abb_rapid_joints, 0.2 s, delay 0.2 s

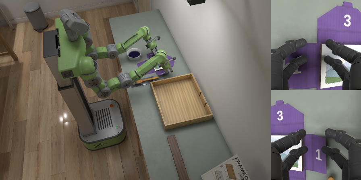R joints -8 16 66 37 153 117 -120, 668 -61 58, 35 26 -90, 8 -97 -24, 34, tips 18 -25 147, 18 25 146, -18 18 145, -18 -25 147. L joints 1 5 64 51 53 -120 141, 647 155 30, 40 -20 -90, 7 -97 25, 34, tips 18 25 147, 18 -25 147, -18 -24 147, -18 25 147. Torso joints 536. Base. Camera 197 -1199 1429, 10 59 -80, 97 -25 -7
T_ROB_R: MoveAbsJ [-8.2,15.8,65.9,36.8,152.8,116.7,-119.6], vmax, fine, tool0;
T_ROB_R: g_MoveTo 33.6;
T_ROB_R: Set_thumb [18.4,-25.0,146.6];
T_ROB_R: Set_index [18.4,24.6,146.3];
T_ROB_R: Set_middle [-18.4,18.3,145.1];
T_ROB_R: Set_ring [-18.4,-24.8,146.5];
T_ROB_L: MoveAbsJ [1.0,5.2,64.4,51.5,52.8,-119.8,140.8], vmax, fine, tool0;
T_ROB_L: g_MoveTo 33.9;
T_ROB_L: Set_thumb [18.4,24.8,146.6];
T_ROB_L: Set_index [18.4,-25.1,146.5];
T_ROB_L: Set_middle [-18.4,-24.5,146.7];
T_ROB_L: Set_ring [-18.4,24.9,146.7];
Set_torso [536.0];
Set_base [0.0,0.0,0.0];

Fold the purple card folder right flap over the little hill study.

T_ROB_R: MoveAbsJ [-6.4,13.9,64.2,38.4,156.2,113.9,-119.5], vmax, fine, tool0;
T_ROB_R: g_MoveTo 33.4;
T_ROB_R: Set_thumb [18.4,-24.6,146.7];
T_ROB_R: Set_index [18.4,24.9,146.4];
T_ROB_R: Set_middle [-18.4,25.2,146.5];
T_ROB_R: Set_ring [-18.4,-25.1,146.6];
T_ROB_L: MoveAbsJ [0.8,5.0,63.7,51.6,52.2,-119.1,140.4], vmax, fine, tool0;
T_ROB_L: g_MoveTo 34.3;
T_ROB_L: Set_thumb [18.4,24.9,146.6];
T_ROB_L: Set_index [18.4,-25.4,146.6];
T_ROB_L: Set_middle [-18.4,-26.3,147.6];
T_ROB_L: Set_ring [-18.4,25.9,147.6];
Set_base [0.0,-0.2,0.0];
